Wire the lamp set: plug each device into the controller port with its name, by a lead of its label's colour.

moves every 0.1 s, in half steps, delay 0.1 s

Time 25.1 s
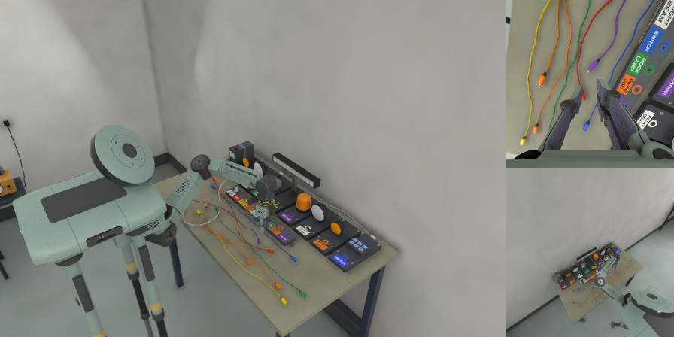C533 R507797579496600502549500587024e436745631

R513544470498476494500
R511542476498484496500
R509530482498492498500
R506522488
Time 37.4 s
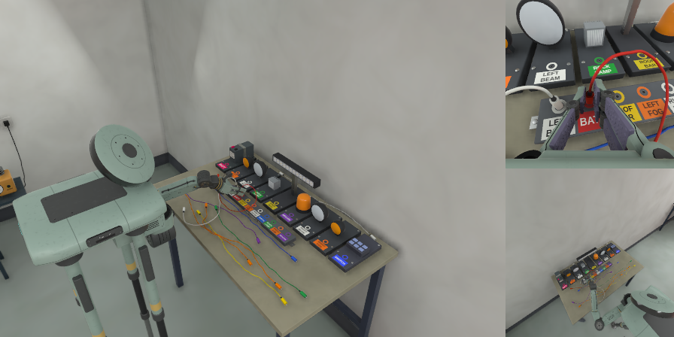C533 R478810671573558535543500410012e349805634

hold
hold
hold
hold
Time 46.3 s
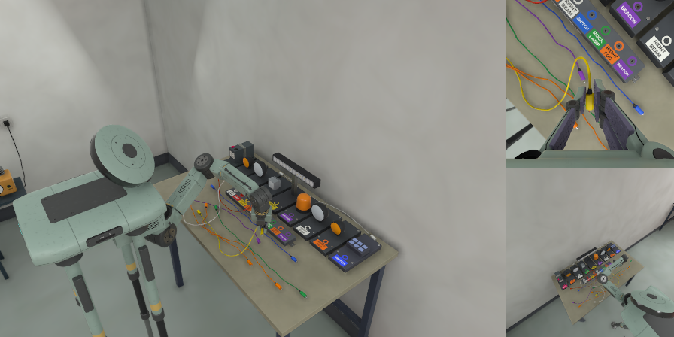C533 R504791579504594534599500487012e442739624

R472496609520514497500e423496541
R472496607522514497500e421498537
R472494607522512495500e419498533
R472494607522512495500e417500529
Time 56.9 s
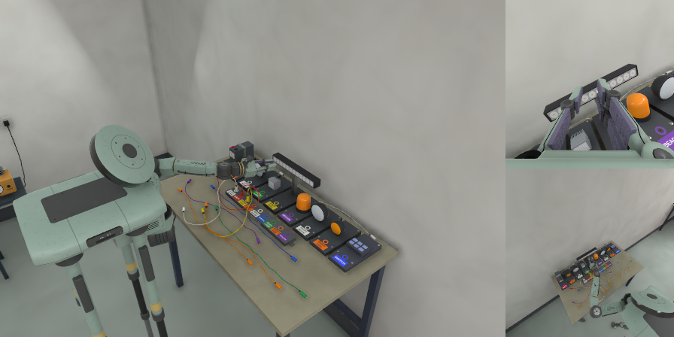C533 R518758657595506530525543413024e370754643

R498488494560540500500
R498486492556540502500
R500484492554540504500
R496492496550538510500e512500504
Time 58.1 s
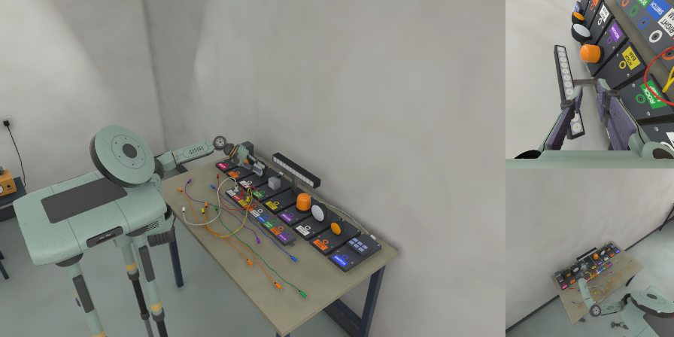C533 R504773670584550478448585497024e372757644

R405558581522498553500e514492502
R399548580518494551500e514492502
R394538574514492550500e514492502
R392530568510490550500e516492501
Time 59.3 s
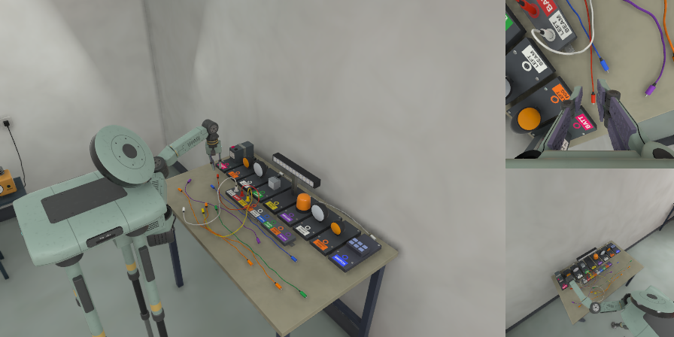C533 R442791707506600500400506493024e378755645

R480498505500496510500e504498500
R490500502
hold
hold
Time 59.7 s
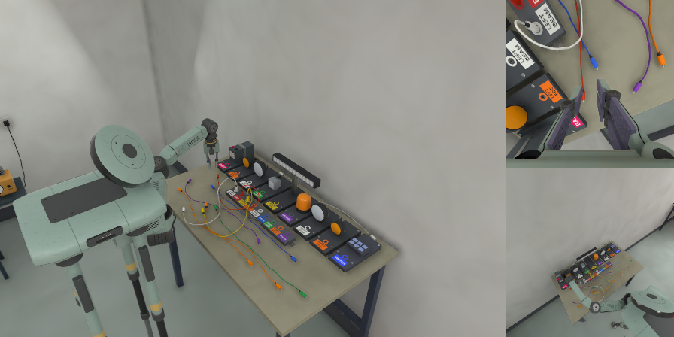C533 R438790708500600500400500491024e379754645

hold
R504508510
R507518522
R511530532498498500500
R513538538
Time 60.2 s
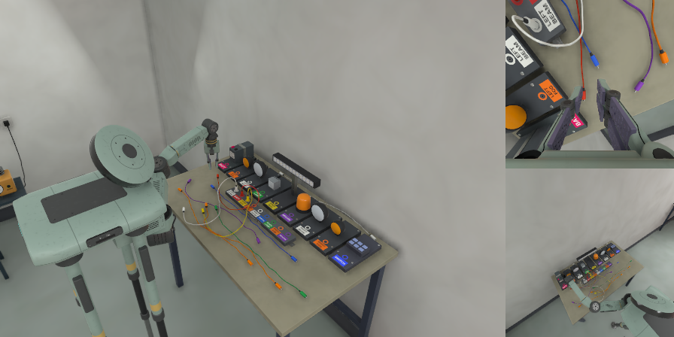C533 R439792710500600500400500491024e381755645

R513546540
R511550540
R509546532
R507540522
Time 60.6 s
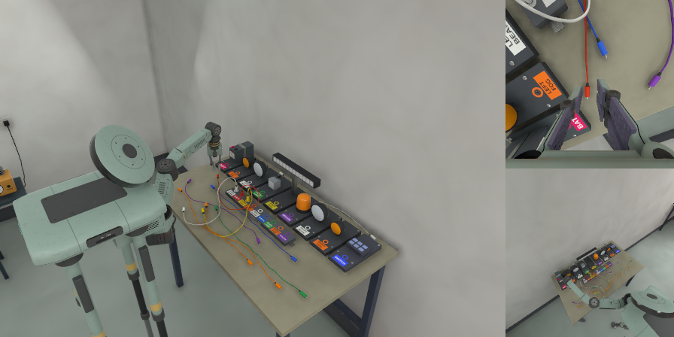C533 R442802719500600499400500490024e390760647

R504528512
R502516508
R500508504
hold
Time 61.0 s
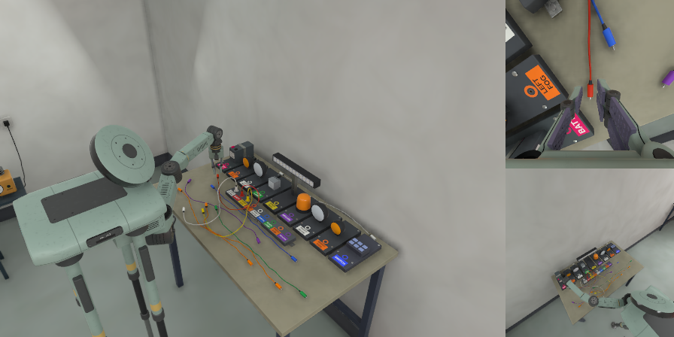C533 R443808722500600499400500490024e394763648

hold
hold
hold
R500510500
R500520498
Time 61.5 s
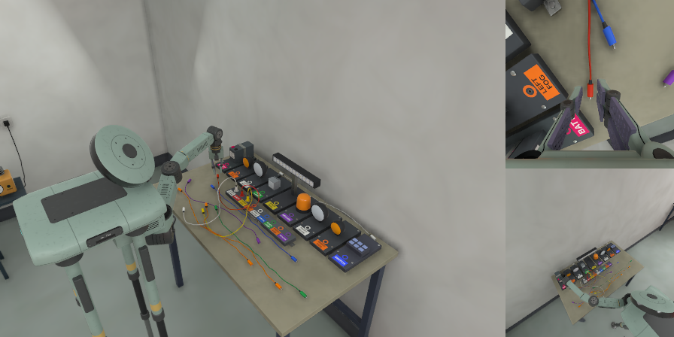C533 R443809722500600500400500490024e393764648

R498530498
R498536498500502500500
R498534500
R500528500
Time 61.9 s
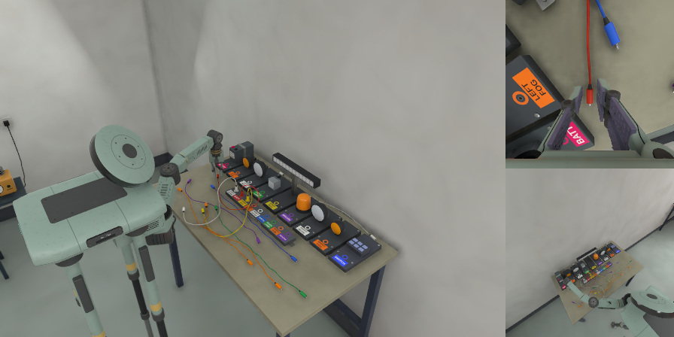C533 R442816722500600500400500491024e391766649

R500518500
R500510500
R500504500
hold
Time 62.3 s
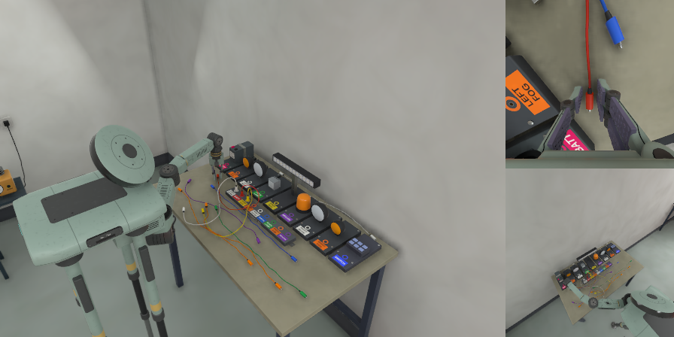C533 R442819722500600500400500491024e390769649

R500500500500500500476
hold
hold
hold
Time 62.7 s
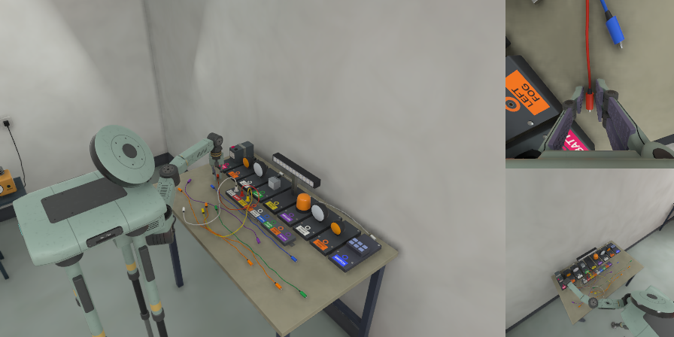C533 R442819722500600500400500491016e390769649

hold
hold
hold
hold
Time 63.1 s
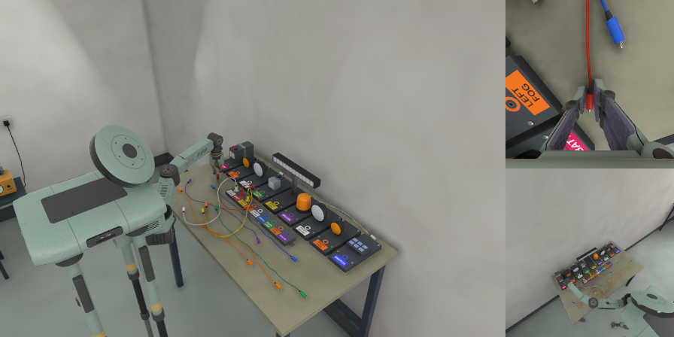C533 R442819722500600500400500491013e390769649

hold
hold
R500484500500498500500
R500468498498496500500
R498464490494488498500
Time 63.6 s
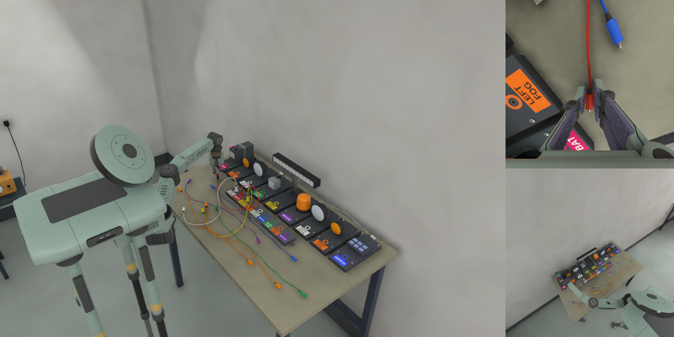C533 R442817722500600499401500490012e390768649

R495470480490478498500
R491472474486470496500
R493472472484466495500
R495472474484466495500
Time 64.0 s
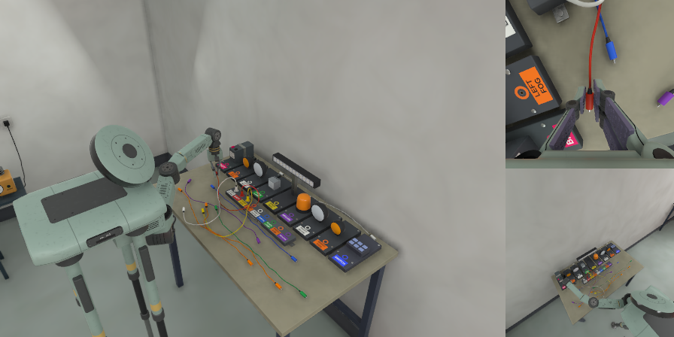C533 R441810717503600492404501472012e390765648

R495472476484466495500
R495472478484466493500
R497472480486464490500
R500474486486466490500
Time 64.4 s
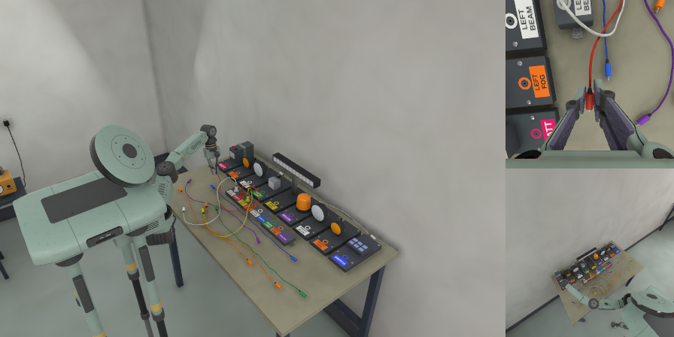C533 R440805713510598483413500451012e388764648

R502474490486466490500
R504476496488464488500
R504478498488464488500
R504480504490466486500
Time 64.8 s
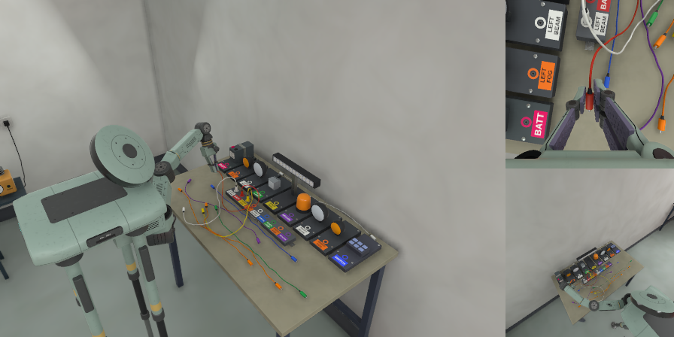C533 R440799710523595478429500429012e384763648

R506482510490466486500
R506484514490466486500
R509488520491466484500
R509492526493464484500
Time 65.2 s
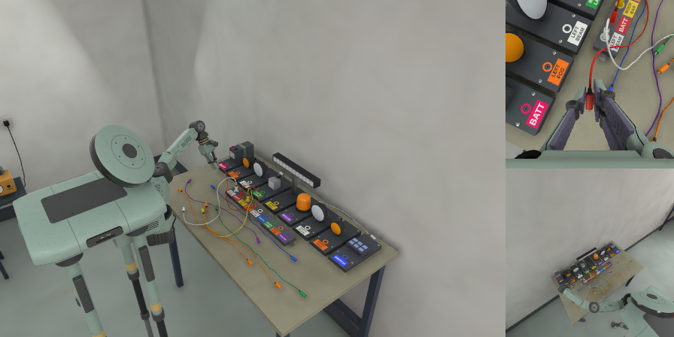C533 R442794713540589478453500412012e381764647

R509494530495466484500
R511496534495466484500
R511500540497464484500
R512504544497464484500
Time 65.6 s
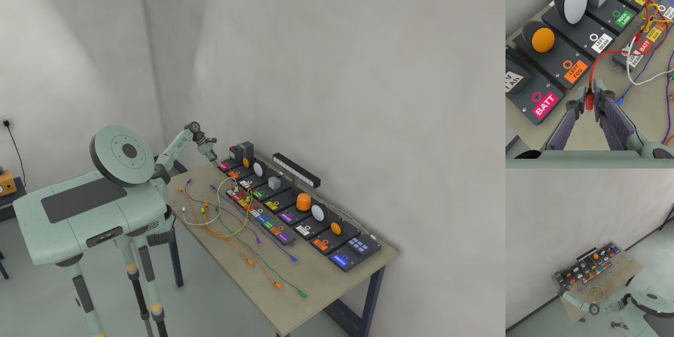C533 R444793720555583487478500403012e377767647

R512504548499466482500
R514508552501466482500
R514510556501464484500
R516512557501464484500
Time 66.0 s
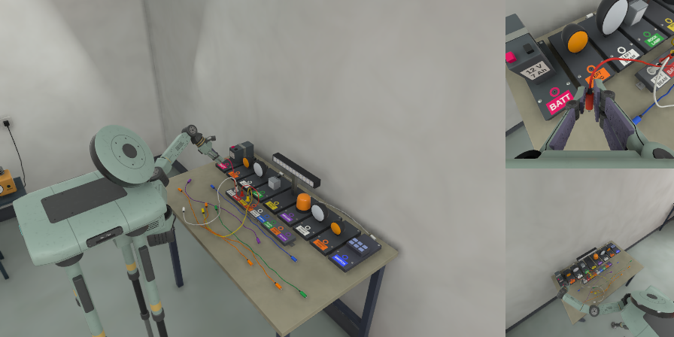C533 R447795729565576500500500400012e374771647

R516514559503466484500
R516516563505464484500
R516518563507464484500
R516520555508466486500
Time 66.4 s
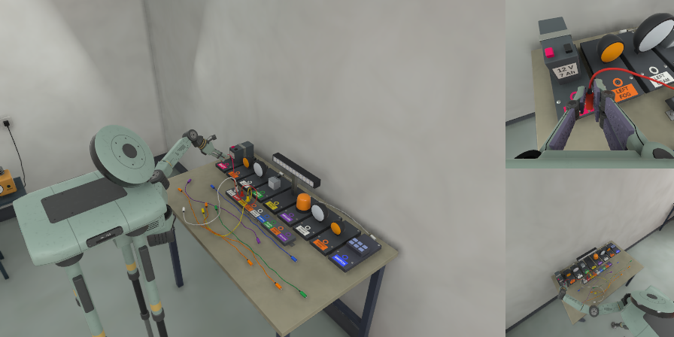C533 R451798744571566523530500405012e374776648

R516518547508470486500
R517520531506476490500
R517524519504482494500
R516522511504492496500
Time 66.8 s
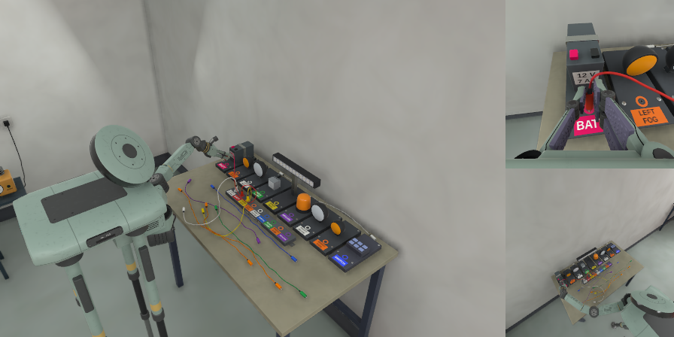C533 R454802752571559538547500412012e373781647

R512518508502498498500
R508510504
hold
hold
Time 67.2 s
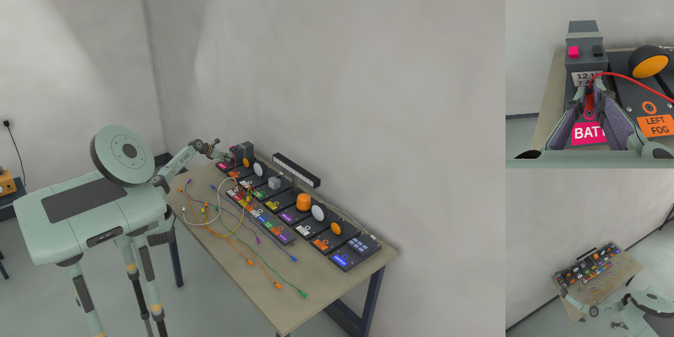C533 R457805754571557542551500414012e374783648

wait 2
R500508500
R502516500
R502518500
R500514500
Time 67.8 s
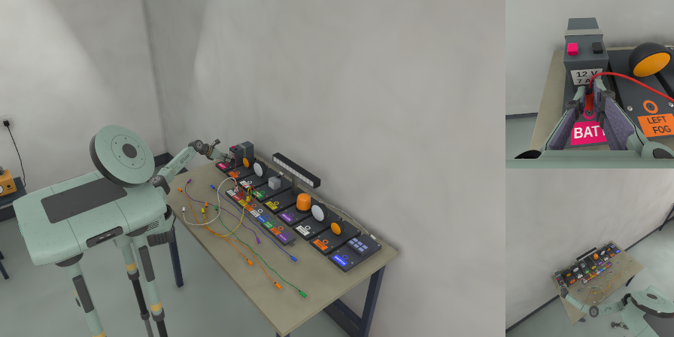C533 R457807754571557542551500414012e374784648

R498510500
R498508500
R498508500
R496510498
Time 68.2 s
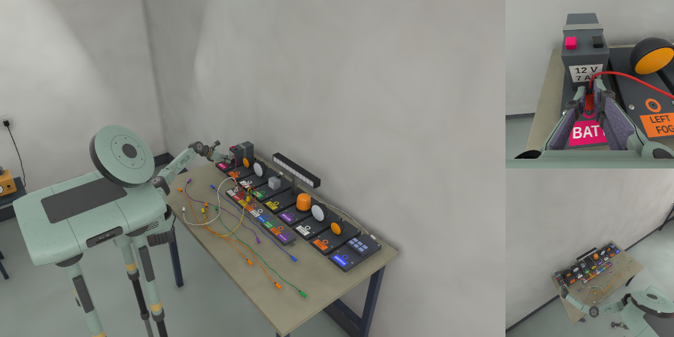C533 R457809754571557542551500414012e374786648

R492508496
R488508494
R484508493
R484510493
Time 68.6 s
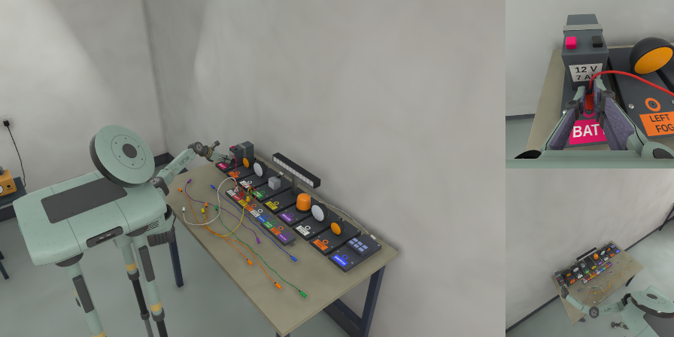C533 R456809753571556542551501414012e372786647

R484512493
R484512495
R488514496
R492514496
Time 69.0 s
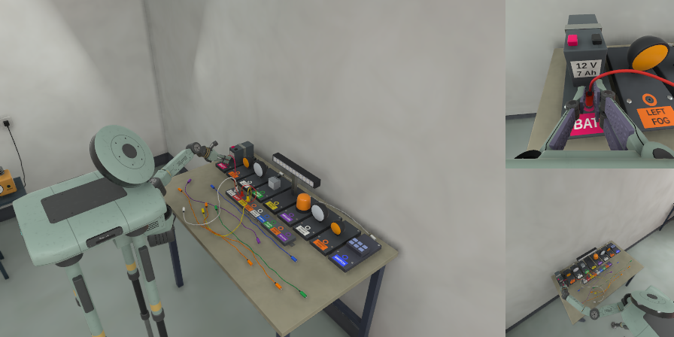C533 R454808752571556542551501414012e369787646

R494514498
hold
hold
R500520502
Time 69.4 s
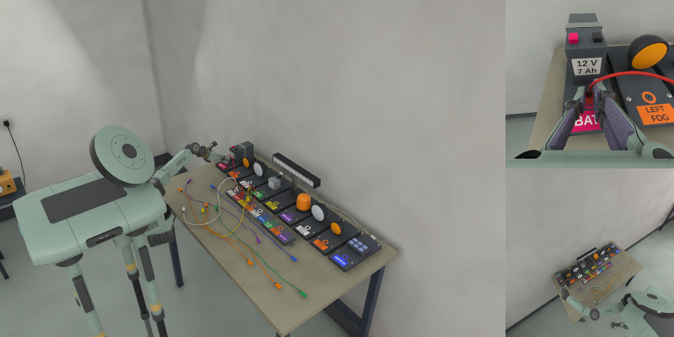C533 R453808751571556542551501414012e368787646

R500526502
R500530502
R500534502
hold
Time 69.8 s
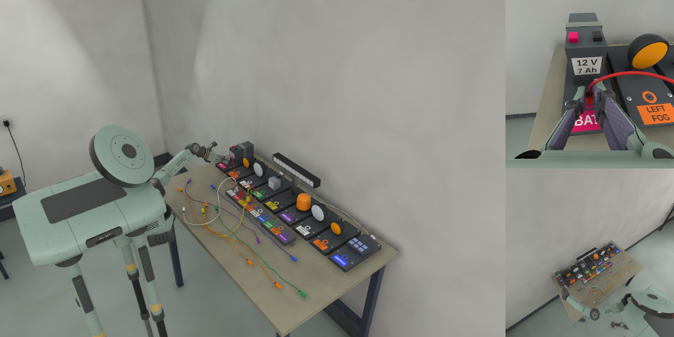C533 R453809751572555543551501414012e368787646

R500528502
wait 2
R500518502
R500510502
R500504502
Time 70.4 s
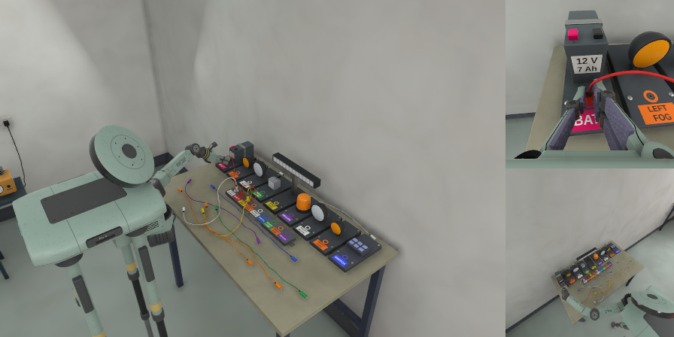C533 R453810752571556542551501414012e368788646

R500498502
hold
hold
R500498500500498500512
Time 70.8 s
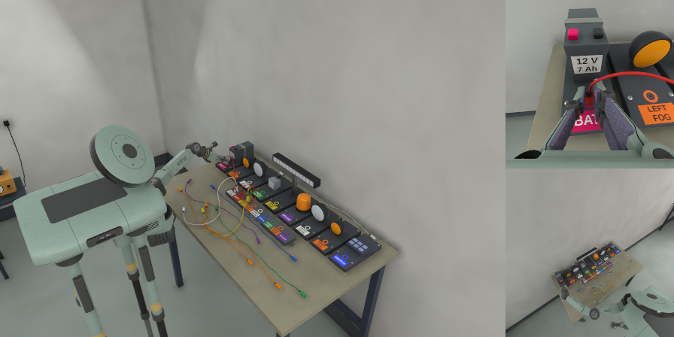C533 R453810752571557542551500414012e369786646

hold
hold
R500500500
hold
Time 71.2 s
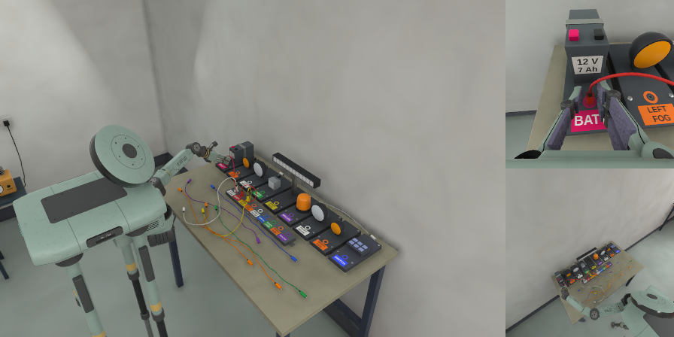C533 R453809752570557542551500414024e369786646

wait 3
R490490494
R478478487
R469458483
R469444481500502500500
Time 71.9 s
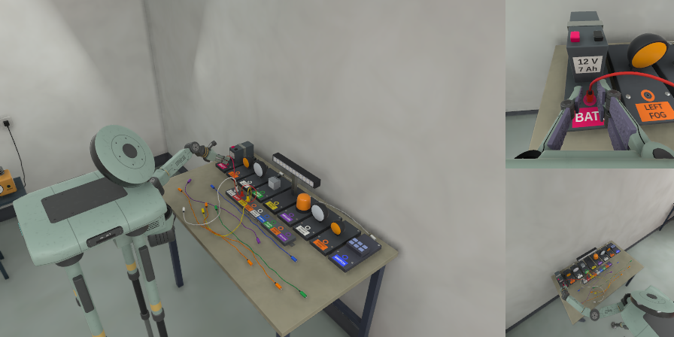C533 R451807750570557542552500414024e366785645

R469428481
R469418481
R471420481
R475426485
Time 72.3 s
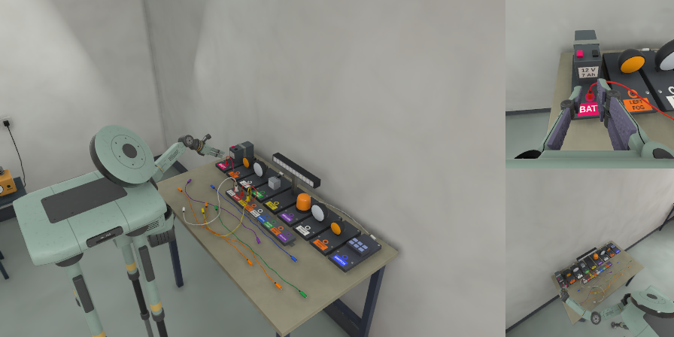C533 R444792746570557542551500414024e359778643

R480442489
R486456490
R492474496
hold
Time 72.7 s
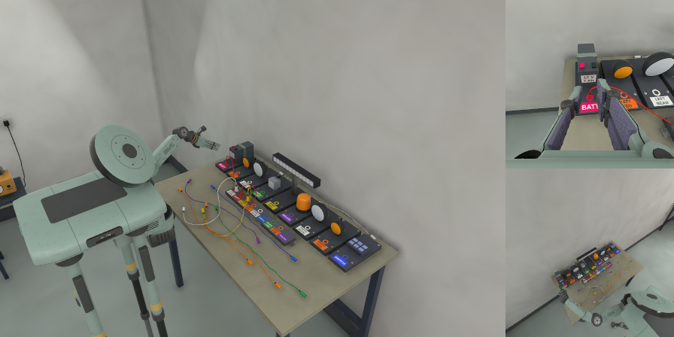C533 R439778744570557542551500414024e357771641

hold
hold
hold
R504500500
R510496498500500496500
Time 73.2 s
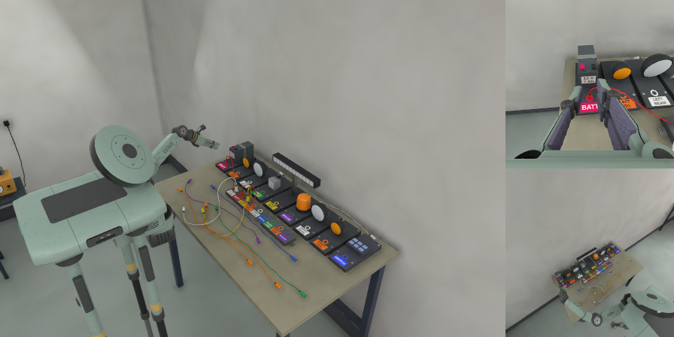C533 R439778743570557542551500414024e357771641

R518492495500500492500
R528490493500500488500e500502502
R538486491499500484500e500502502
R546480488499500478500e500508502
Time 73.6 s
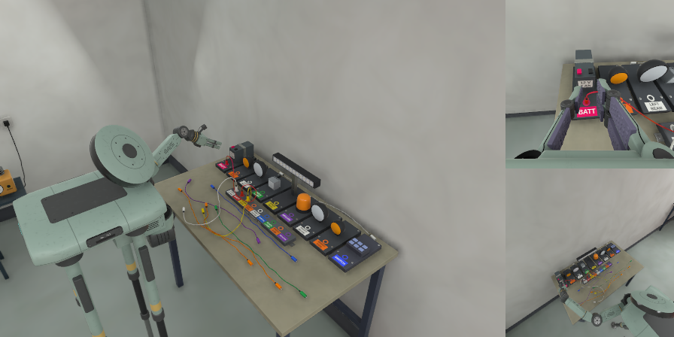C533 R443776743573554542551497414024e357772642

R552476486499500474500e500510502
R557472482497500470500e500510502
R563466478493500466500e502512502
R563464474491500462500e500516500
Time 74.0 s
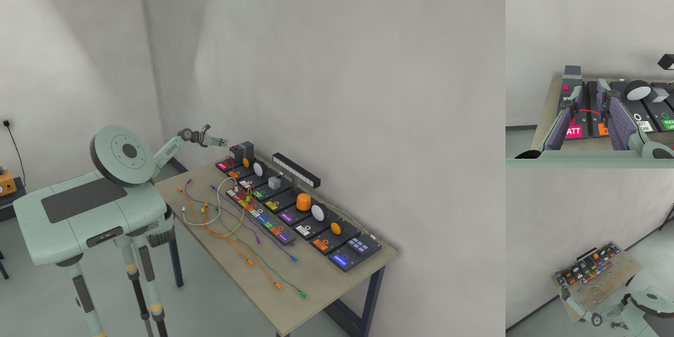C533 R454771740582540541549486414024e357773642

R565460470489498458500e498516500
R563456468486498456500e498518500
R561452464482498453500e500518502
R557456462476498449500e498522498
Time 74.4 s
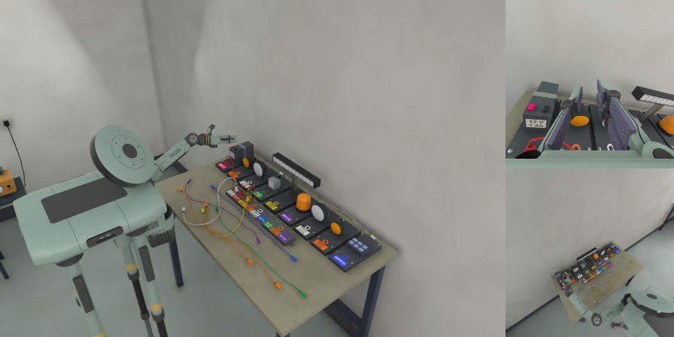C533 R468762733590517539543465417024e357776642

R549458462472496449500
R541460465466496447500
R535464465462496445500
R527474467458494445500
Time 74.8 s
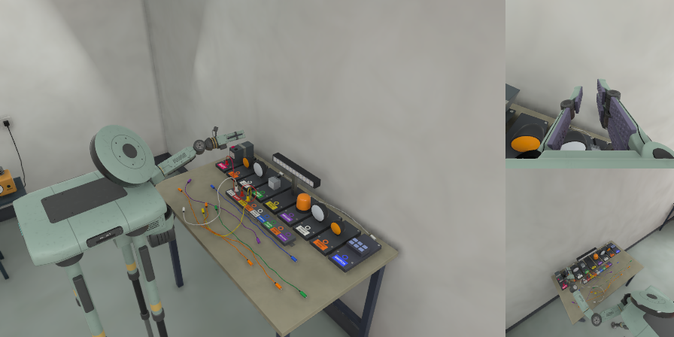C533 R478753726591493541529438427024e357780642

R517484471452492446500
R507490478448490446500e506526502
R501496484446490448500e512534504
R496504490442486450500
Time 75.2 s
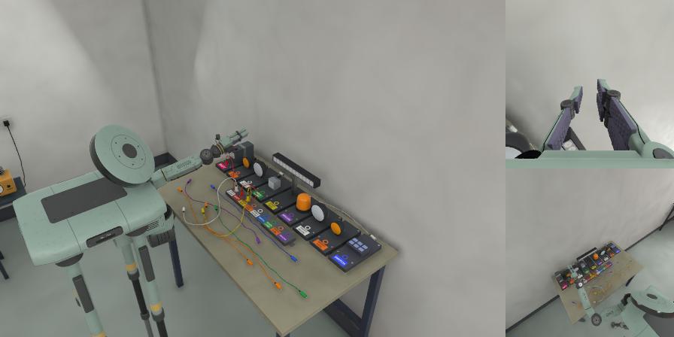C533 R483748718579471554495409459024e358784642

R488504492440482454500
R484504493439482460500e520508507
R486500490439482466500e524506509
R491502482439484476500e528492511
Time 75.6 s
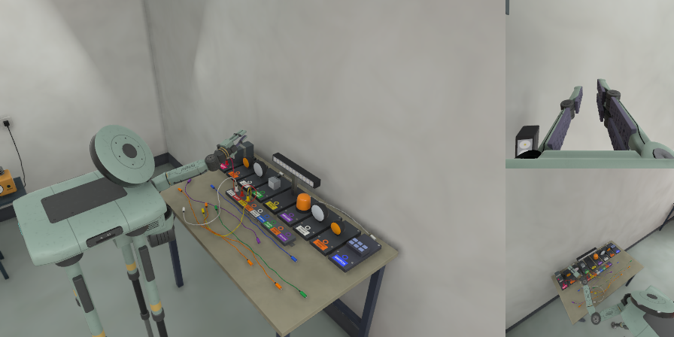C533 R481749716562476575464407500024e361788643

R501498470442488488500e532484513
R512496454446496498500e541478515
R524498435448504504500e545474514
R533498415450512510500e547472514
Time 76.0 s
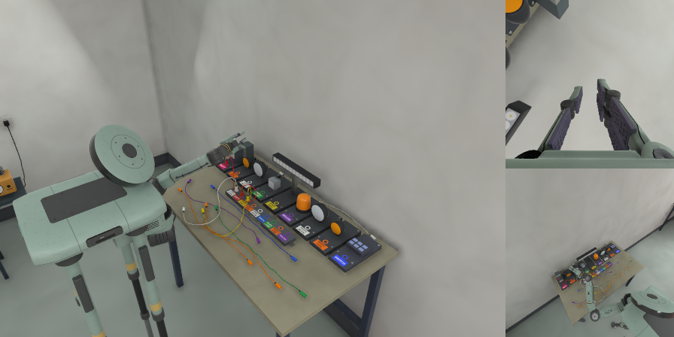C533 R481749710554506584453419535024e368785646

R538496397454522514500e550472512
R544494376459530519500
R543492358463538523500e558470510
R541496341467546525500e568480508
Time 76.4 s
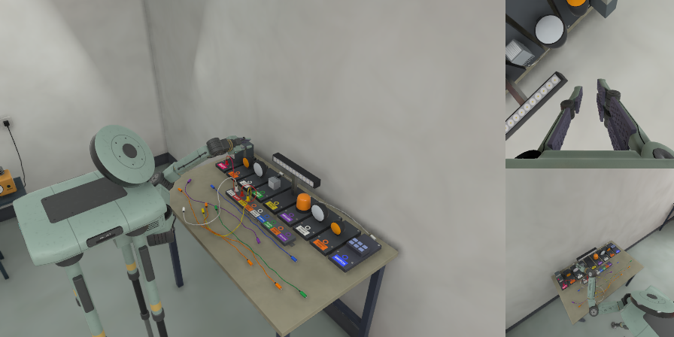C533 R488748691561535571465431564024e378778648

R540502325469554527500e570474504
R537510311475556531500e576468499
R535522295479558537500
R533542285481558541500
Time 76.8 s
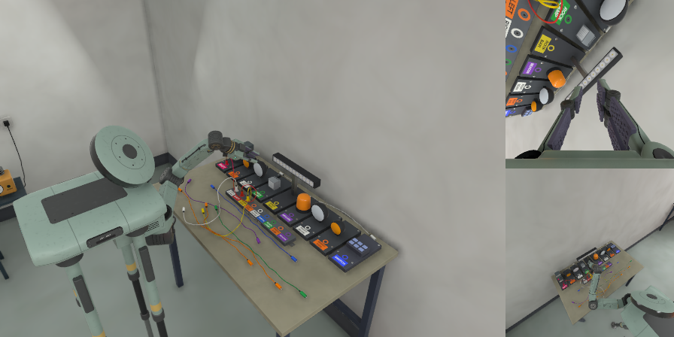C533 R497748650570564531510447584024e393773649

R525562297483552543500e604476484
R516572317489542542500e595480481
R506576338493532540500e589480475
R497578352497526538500e585484471
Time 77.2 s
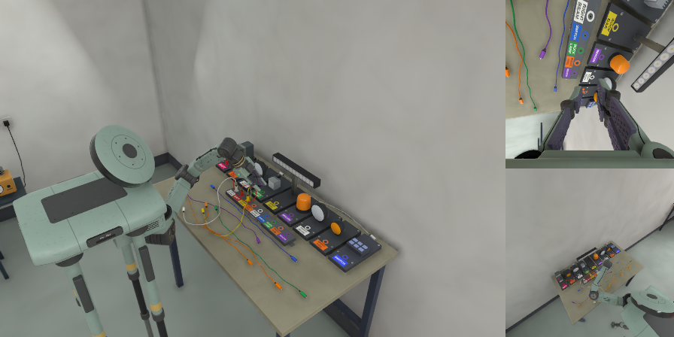C533 R502760606553585499555467576024e415767646

R489574368499522536500e579488469
R482568387501518532500e571488468
R475562403503516530500e561488468
R471556417505514528500
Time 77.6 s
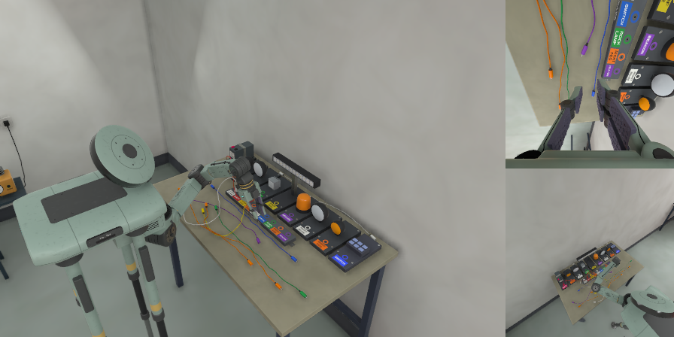C533 R500773580530595493573482566024e431764640

R472548431507510524500
R472540443507508520500
R472532455507508516500
R475524463504506514500
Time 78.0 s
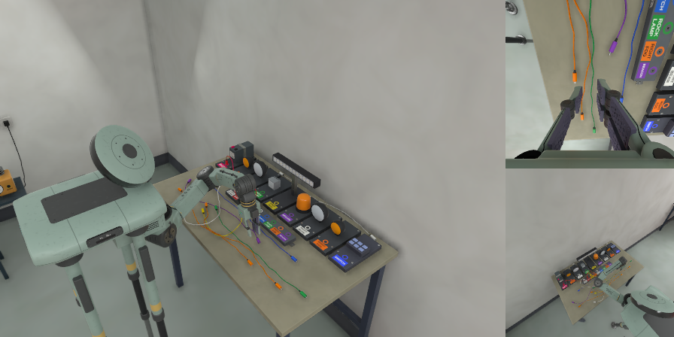C533 R494785563511599496581493559024e442762633

R481518473504504512500e520494485
R487512482502504508500e512492490
R494508490
R498502496500502502500
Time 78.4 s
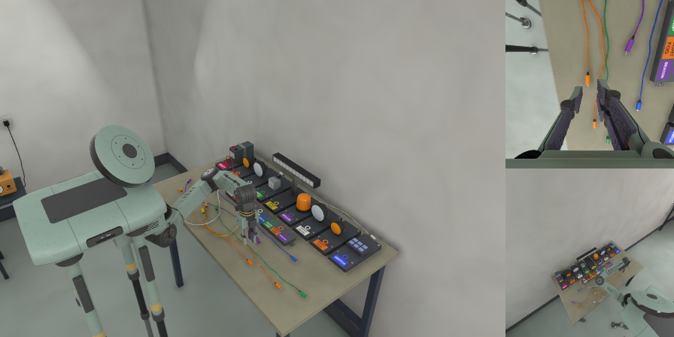C533 R489790556501600500583499555024e447761629

R500500500
hold
hold
R500516500e488490506
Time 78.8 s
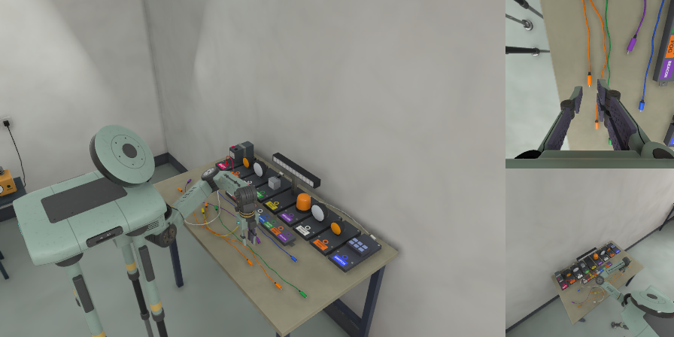C533 R488790555500600500584500554024e447761629

R500532500e478478509
R498548500500498500500e472472511
R498558500e478486511
R500556500e490508510
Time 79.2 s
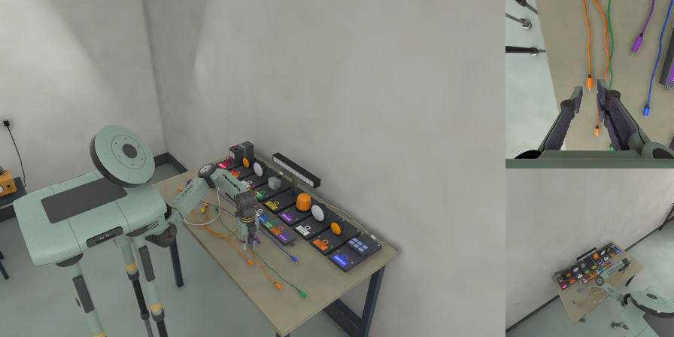C533 R488799555500600500584500555024e444757631

R500548500
R500536502
R500520500
R500510500
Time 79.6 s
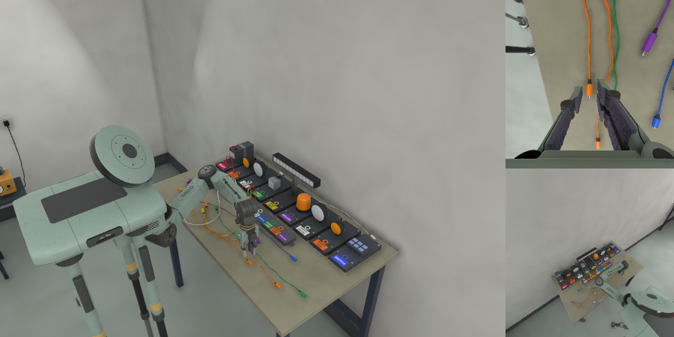C533 R488808555500600500584500555024e443760632

hold
hold
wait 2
R500508500
R500518500
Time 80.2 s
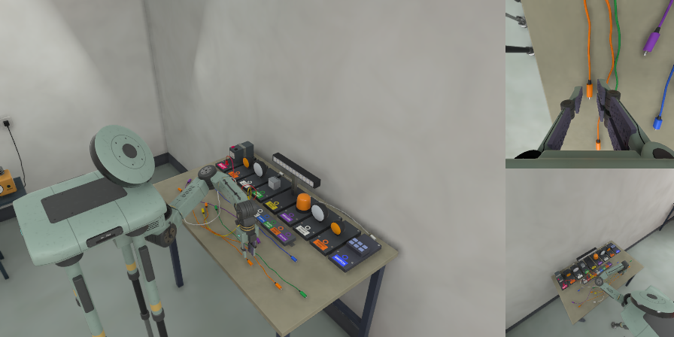C533 R488809555500600500584500555024e443761632

R500530500
R500536500500502500500
R500534500
R500526500e498504502
